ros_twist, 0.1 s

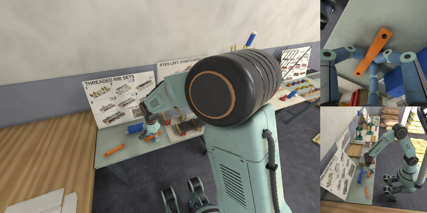R 423 125 -5, 0 0 -100, 98 21 0, 13, tips 0 -24 133, 6 5 133, -11 6 132. Base. Head -18 45. Camera 86 185 586, 67 -22 -71, -31 -95 0

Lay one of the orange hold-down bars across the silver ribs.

twist: {linear: {x: -0.002, y: 0.001, z: 0.010}, angular: {x: 0.00, y: 0.00, z: 0.00}}
gripper: {position: 0.000}
thumb: {thumb_x: 0.000, thumb_y: 0.033, thumb_z: -0.029}
index: {index_x: -0.033, index_y: -0.026, index_z: -0.042}
middle: {middle_x: 0.037, middle_y: -0.023, middle_z: -0.043}
cmd_vel: {linear: {x: 0.000, y: 0.000}, angular: {z: 0.00}}
head: {pan: 0.00, tilt: 0.00}
